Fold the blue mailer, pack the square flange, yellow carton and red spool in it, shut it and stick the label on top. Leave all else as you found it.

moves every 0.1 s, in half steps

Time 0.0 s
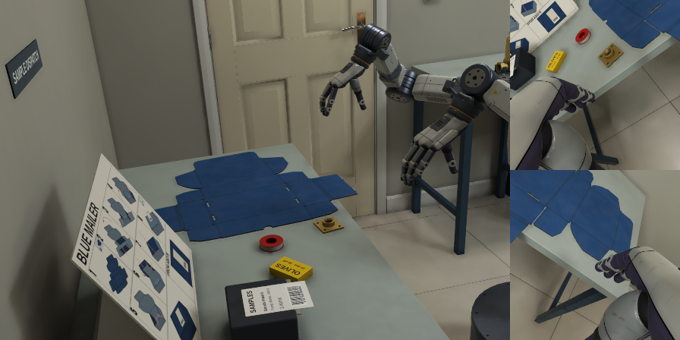C523 R558624647500600500402500480096t515488623i521606624m504606625r487607622l472604602e616626707 L589630533500600500598500520096t515512623i521394624m504394625r487393622l472396602e651610469

hold
R500496500 L500496500
R500488500e500488500 L500488500e500488500
R500476500e500476500 L500476500e500476500
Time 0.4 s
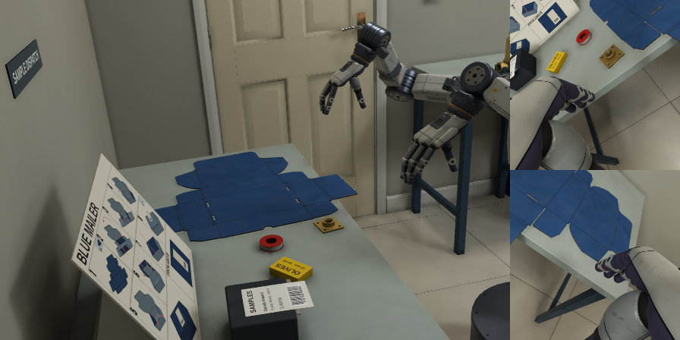C523 R558622647500600500402500480096t515488623i521606624m504606625r487607622l472604602e616625707 L589628533500600500598500520096t515512623i521394624m504394625r487393622l472396602e651609469

R502466499e500466500 L500466500e500464500
R502458499e500458500 L500458500e500458500
R500448500e498450497 L500448500e498452501
R500444500e498450497 L500444500e498450501
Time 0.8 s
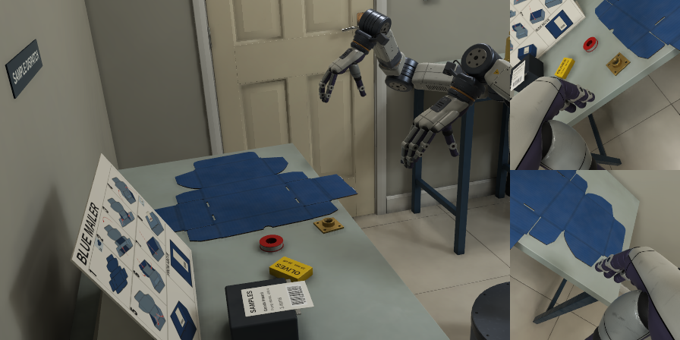C523 R558612647500600500402500480096t515488623i521606624m504606625r487607622l472604602e616616707 L589618533500600500598500520096t515512623i521394624m504394625r487393622l472396602e651600470

R500450500e499452498 L500450500e500452500
R500456500e500454500 L500456500e500454500
R498454501e500454500 L500454500e500454500
R498454501e500454500 L500454500e500454500
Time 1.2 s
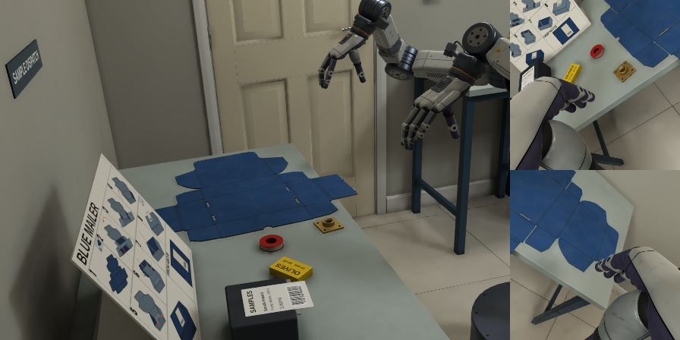C523 R558601647500600500402500480096t515488623i521606624m504606625r487607622l472604602e616606707 L589608533500600500598500520096t515512623i521394624m504394625r487393622l472396602e651590470

R500456500e501456502 L500456500e500456500
R500458500e501458502 L500458500e500458500
R500458500e500458500 L500458500e500458500
R500460500e501460502 L500460500e500460500
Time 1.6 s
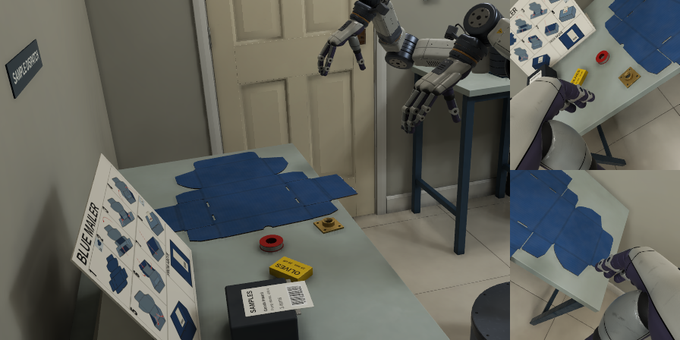C523 R558592647500600500402500480096t515488623i521606624m504606625r487607622l472604602e616597707 L589599533500600500598500520096t515512623i521394624m504394625r487393622l472396602e651581470

R500462500e501460502 L500462500e502462499
R500466500e500466500 L500466500e500466500
R500466500e500468500 L500466500e500466500
R500464500e500466500 L500466500e500464500
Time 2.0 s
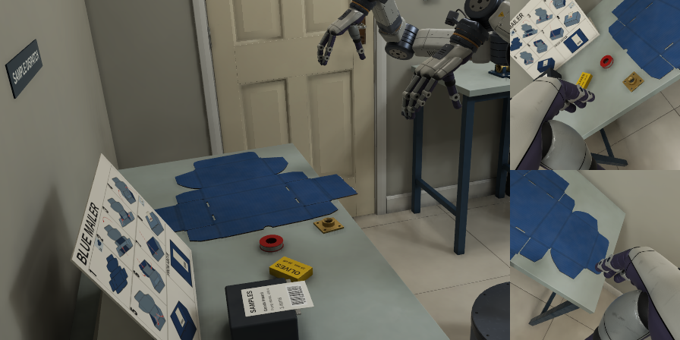C523 R558584647500600500402500480096t515488623i521606624m504606625r487607622l472604602e616589707 L589591533500600500598500520096t515512623i521394624m504394625r487393622l472396602e651573470

R500462500e500462500 L500464500e500462500
R500466500e501462502 L500466500e500462500
R500476500e505468504 L500474500e501468497
R500488500e505482504 L500488500e502484496
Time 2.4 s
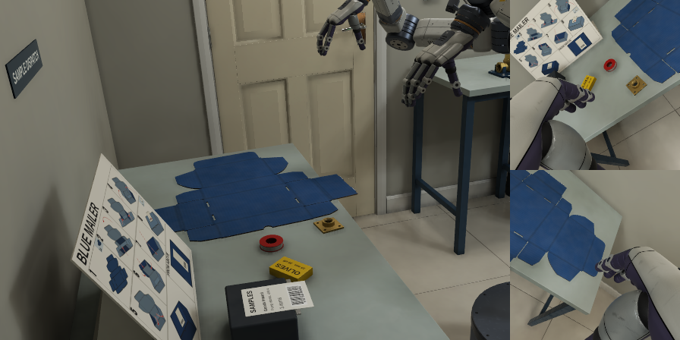C523 R558578647500600500402500480096t515488623i521606624m504606625r487607622l472604602e616581707 L589584533500600500598500520096t515512623i521394624m504394625r487393622l472396602e651565469

L500496500
hold
hold
hold
hold
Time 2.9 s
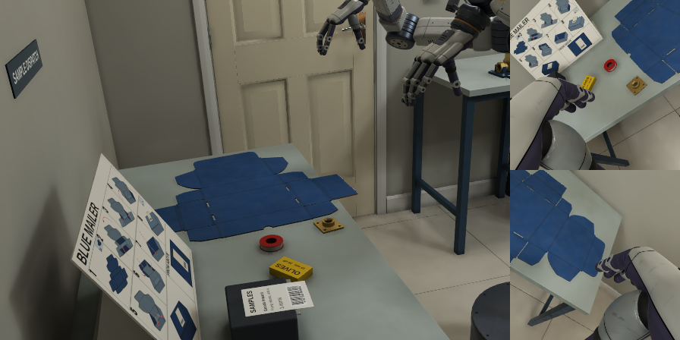C523 R558578647500600500402500480096t515488623i521606624m504606625r487607622l472604602e616580707 L589585533500600500598500520096t515512623i521394624m504394625r487393622l472396602e651564469

B503500500
R500500500 B512500500
B525500500
B537500500
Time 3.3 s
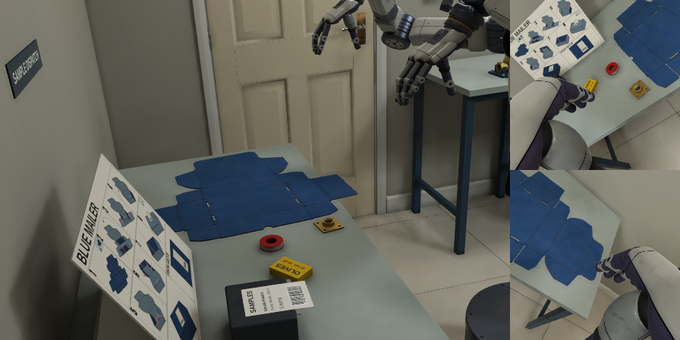C523 R552577646499600500402499480096t515488623i521606624m504606625r487607622l472604602e611580707 L583584532499600500598501520096t515512623i521394624m504394625r487393622l472396602e646564468

B548500499
B555500499
B560500499
B563500499
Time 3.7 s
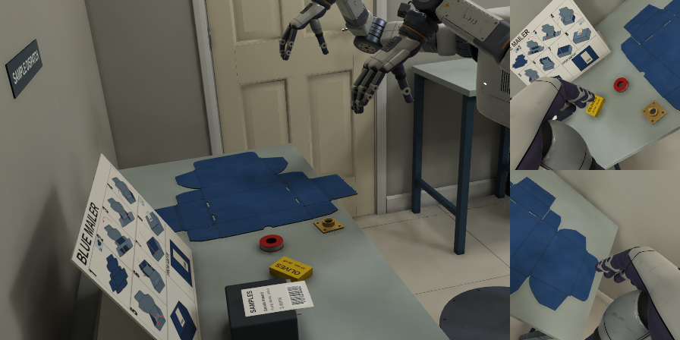C523 R527578641500600500402500481096t515488623i521606624m504606625r487607622l472604602e589580702 L558584528500600500598500519096t515512623i521394624m504394625r487393622l472396602e624564464

B564500499
B561500500
B558500500
B551500500
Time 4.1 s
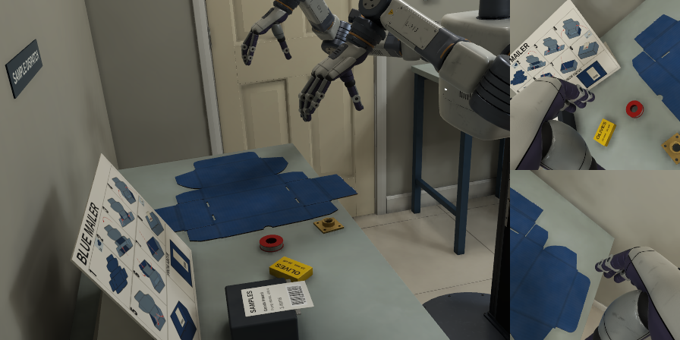C523 R501578636500600500402500481096t515488623i521606624m504606625r487607622l472604602e563580697 L531585523500600500598500519096t515512623i521394624m504394625r487393622l472396602e597564459

B542501499
B532501499
B519500500
B507499499
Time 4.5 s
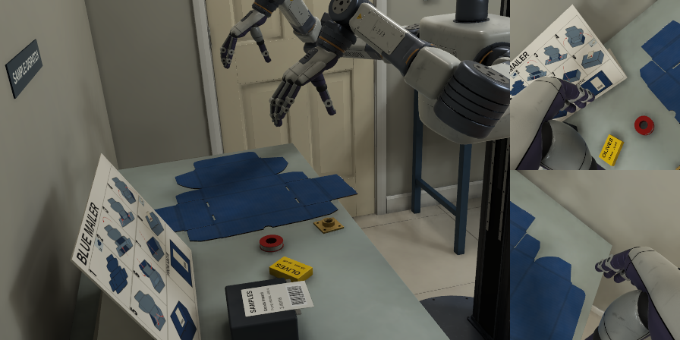C523 R488579634501600500402501481096t515488623i521606624m504606625r487607622l472604602e548580694 L519585520501600500598499519096t515512623i521394624m504394625r487393622l472396602e582564456

B501500490
B499501476
B500500467
B500500473
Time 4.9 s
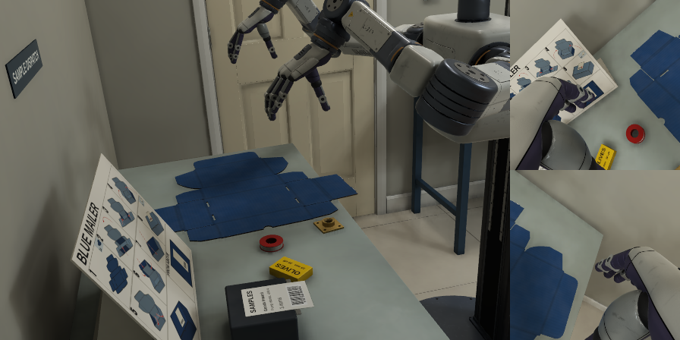C523 R494578644500600500401500488096t515488623i521606624m504606625r487607622l472604602e555580699 L516584529500600500599500512096t515512623i521394624m504394625r487393622l472396602e575564459

B500500488
hold
hold
hold
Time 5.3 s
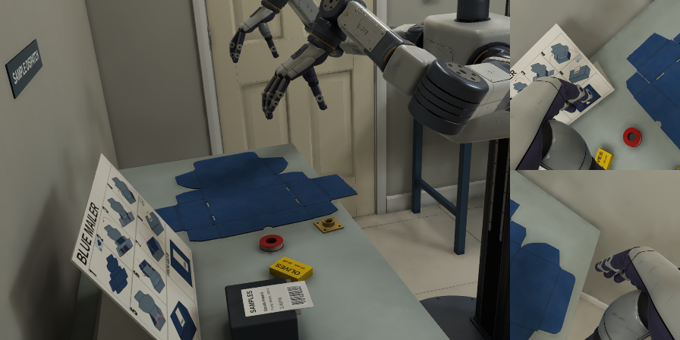C523 R494578645500600500401500489096t515488623i521606624m504606625r487607622l472604602e558580701 L515584530500600500599500511096t515512623i521394624m504394625r487393622l472396602e572564461

hold
hold
hold
hold
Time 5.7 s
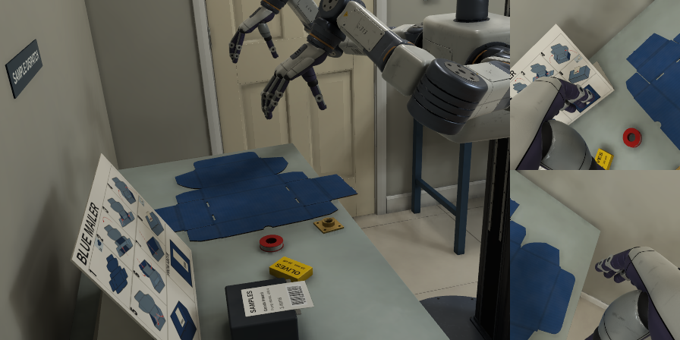C523 R494578646500600500401500489096t515488623i521606624m504606625r487607622l472604602e558580701 L515584530500600500599500511096t515512623i521394624m504394625r487393622l472396602e572564461

hold
hold
hold
hold
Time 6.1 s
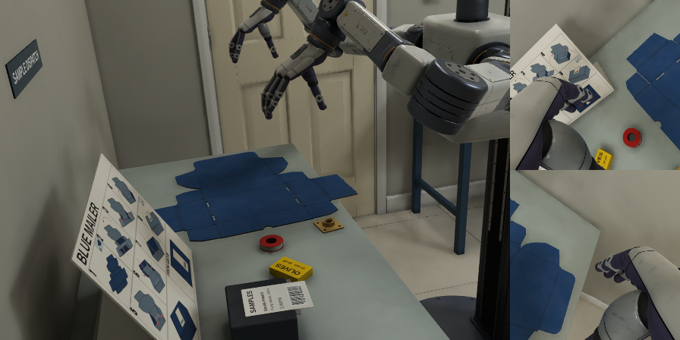C523 R494578646500600500401500489096t515488623i521606624m504606625r487607622l472604602e558580701 L515584530500600500599500511096t515512623i521394624m504394625r487393622l472396602e572564461

R501500495497500499500
R501502490492502498500
R502506485486504497500
R504508479482504494500e506504506
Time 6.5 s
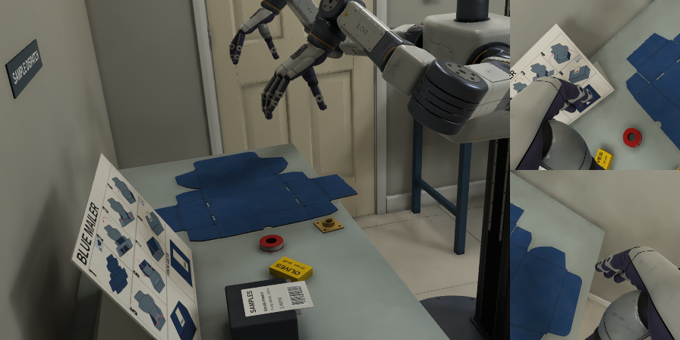C523 R495579643502600493400501491096t515488623i521606624m504606625r487607622l472604602e558581701 L515584530500600500599500511096t515512623i521394624m504394625r487393622l472396602e572564461

R508508474479504492500e505504504
R509506469473506491500e504502502
R510506463467508487500e509506506
R512506458462512483500e505508504
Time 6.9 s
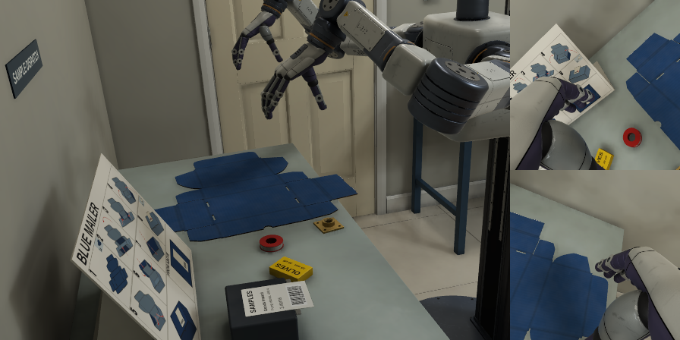C523 R497580635509595471400508495096t515488623i521606624m504606625r487607622l472604602e559582702 L515584530500600500599500511096t515512623i521394624m504394625r487393622l472396602e572564461

R515502456458514481500e509508506
R518498452455514476500e509510506
R521494450452516471500e509508506
R524492448449518466500e509512506
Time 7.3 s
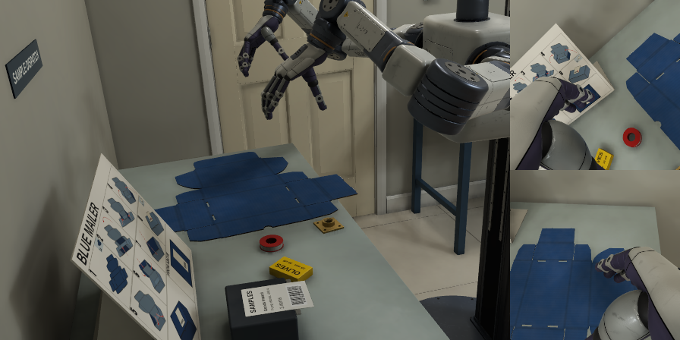C523 R502579623521577439404526501096t515488623i521606624m504606625r487607622l472604602e560584703 L515585530500600500599500511096t515512623i521394624m504394625r487393622l472396602e572564461

R524484448445522459500e512512509
R524476451443522453500e512512509
R522470456441524445500e511512507
R521464462439526438500e515514510
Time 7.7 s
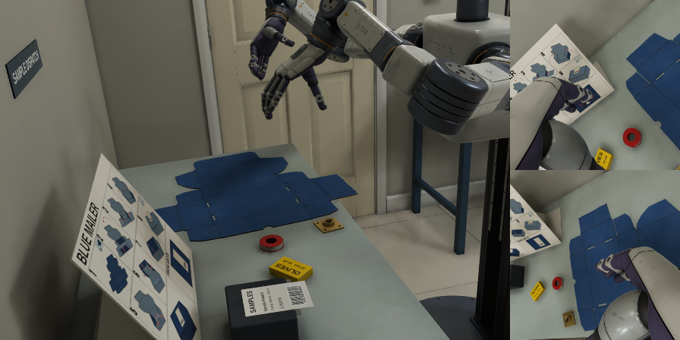C523 R507572611528534410420560498096t515488623i521606624m504606625r487607622l472604602e563586705 L515584530500600500599500511096t515512623i521394624m504394625r487393622l472396602e572564461

R517458466440526431500e515514510
R512454474440524424500e515514510
R506452482440524417500e515512510
R498452492440522408500e514512508
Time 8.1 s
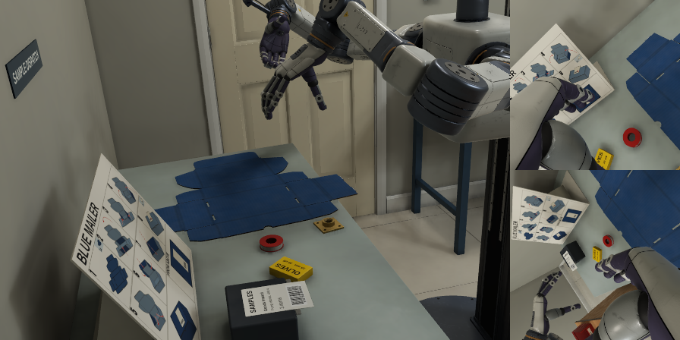C523 R509560606513478403463589474096t515488623i521606624m504606625r487607622l472604602e566589706 L515585530500600500599500511096t515512623i521394624m504394625r487393622l472396602e572564461

R490454499441520402500e514510508
R484454508440518396500
R476456515436514391500
R465458523431510385500
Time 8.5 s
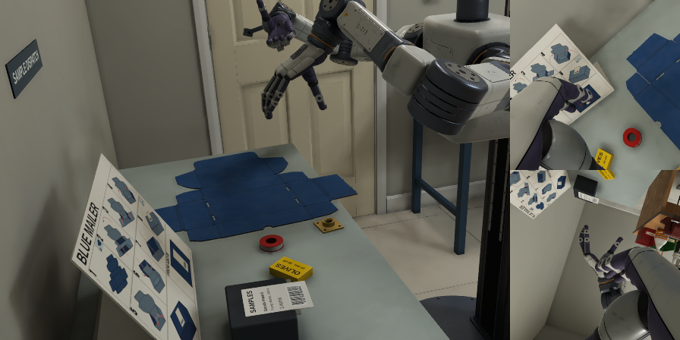C523 R503548609468443424525572435096t515488623i521606624m504606625r487607622l472604602e569591708 L515584530500600500599500511096t515512623i521394624m504394625r487393622l472396602e572564461

R454460532428508385500
R444468539425508388500e517510509
R437482543425510396500e512510504
R430502547426512397500e512512504
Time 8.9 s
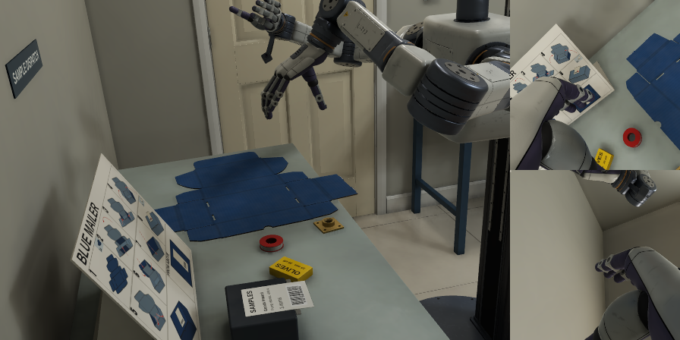C523 R488543619419458458549493413096t515488623i521606624m504606625r487607622l472604602e572593710 L515584530500600500599500511096t515512623i521394624m504394625r487393622l472396602e572564461

R430526547431514401500
R434552545434514399500
R444576539440512401500
R458596530444512400500e511516503
